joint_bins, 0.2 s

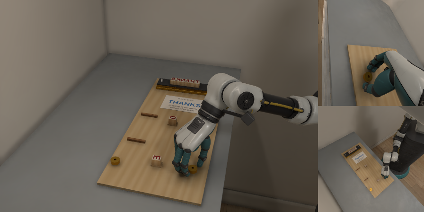R joints 13 3 98 16 -76 -19, 506 -211 26, 0 0 -100, 94 35 0, 36, tips 15 21 125, 23 72 125, 6 72 126, -10 40 66, -22 39 60. Torso joints 398. Base. Camera 785 439 654, -23 -81 -53, -96 27 1

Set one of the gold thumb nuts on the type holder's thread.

128 128 128 128 128 128 90 128 130 128 128 126 128 128 126 128 128 128 128 128 128 128 128 128 128 128
